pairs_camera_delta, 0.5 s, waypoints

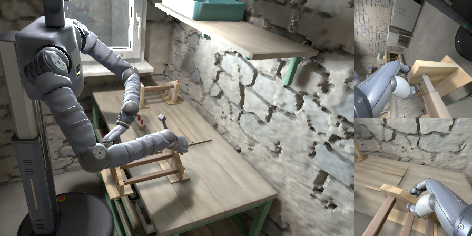R -15 138 1310, -33 43 84, 90 -13 42, 13, tips 16 31 124, 25 59 126, 6 60 125, -10 43 56, -22 42 51. L -268 170 1197, 17 98 5, 88 -17 44, 13, tips 15 -32 125, 24 -60 126, 6 -60 125, -10 -43 56, -22 -41 51. Base. Camera 907, 12 -85 -51

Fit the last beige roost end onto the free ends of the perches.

R: position x=+1 y=+1 z=+2 grip=-13 thumb thumb_x=+0 thumb_y=+15 thumb_z=-4 index index_x=-2 index_y=-7 index_z=-2 middle middle_x=+0 middle_y=-3 middle_z=-1 ring ring_x=+0 ring_y=+0 ring_z=+0 little little_x=+1 little_y=-1 little_z=+0 | L: position x=+7 y=-2 z=+3 grip=-13 thumb thumb_x=+2 thumb_y=-16 thumb_z=-5 index index_x=-1 index_y=+10 index_z=-4 middle middle_x=-1 middle_y=+7 middle_z=-3 ring ring_x=+0 ring_y=+0 ring_z=+0 little little_x=+1 little_y=+1 little_z=+1 | base forward=+0 left=+0 turn_left=+0.0
